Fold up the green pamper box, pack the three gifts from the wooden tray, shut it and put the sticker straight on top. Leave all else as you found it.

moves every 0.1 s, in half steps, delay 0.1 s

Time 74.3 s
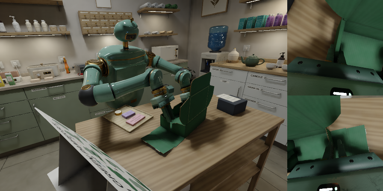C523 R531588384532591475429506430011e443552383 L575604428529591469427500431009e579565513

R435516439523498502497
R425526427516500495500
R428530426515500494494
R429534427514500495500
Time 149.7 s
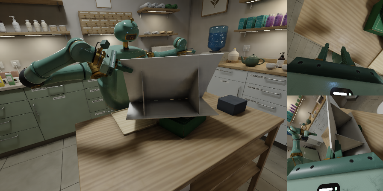C523 R491530401584545529503550413003e376532397 L577561499515597483428499431039e584529573

R561496575500476497500e561454468 L557464635
R559496574500480497500e569468467 L551466633
R559498574500480497500e576482465 L556468629503500500500
R559496574500480497500e583490465 L544476598
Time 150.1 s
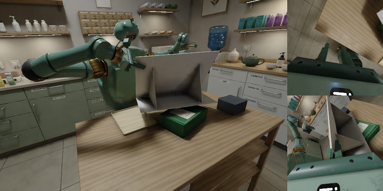C523 R504530418578547542517549414003e389523390 L589554527515597482428499430039e569535596

R561496573502482497500e592500464 L521488548
R562496574502482497500e600508470 Le496496502
R562496571502484497500e602512476
R561494573501486496500
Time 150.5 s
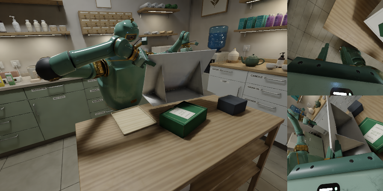C523 R518530435571547553529549418003e409521383 L594551536516597483428500431039e563537602

R562494574502488497500
R565494573502490497500
R566496569502492497500e590476513
R557494560
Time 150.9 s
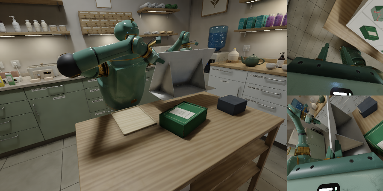C523 R532530451567547558536549420003e431519382 L594551536516597484428500430039e563537602

R545494546
R527496528
R511496508
hold
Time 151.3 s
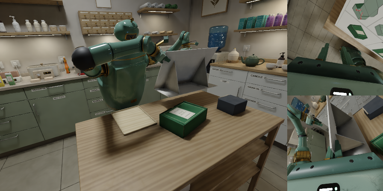C523 R540530460566547559536549421003e444514386 L594552537516597484428500430039e563536602

R498496499502500497500
hold
R500496500505500496500
hold
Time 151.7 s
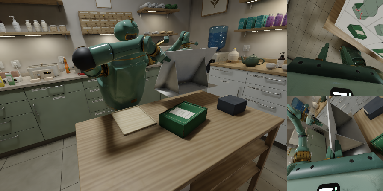C523 R540530460566546559537549421003e445514386 L594551537516597483428500430039e563537602

L497498500
hold
hold
hold
R499522502
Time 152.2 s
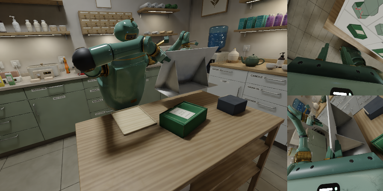C523 R540529459566546560537550422003e444515385 L594551537516597483428500430039e563536602

R499550502e498522493
R497566500
R497574500
R496572502
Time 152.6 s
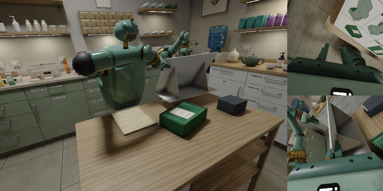C523 R540541459567545560537550421003e444519384 L594551536516597483428500430039e563537602

R496564502e507530498
R498546503
R498534503
R497522500501498498500
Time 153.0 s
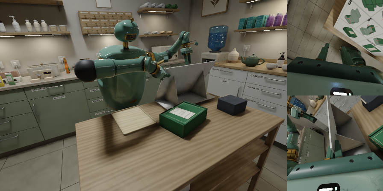C523 R540554459566545560537550421003e445525383 L594551536516597483428500430039e563537602

R497516500
hold
hold
hold
